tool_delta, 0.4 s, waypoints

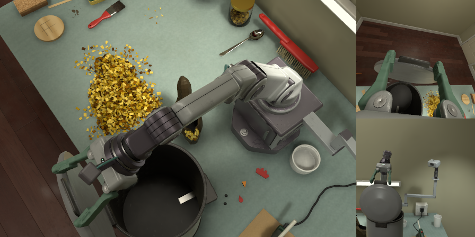R -189 737 146, -74 56 -37, -45 -1 89, 88. Camera 1350, -1 93 36, 100 1 0

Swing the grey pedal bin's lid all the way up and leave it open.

R472499431500500500512
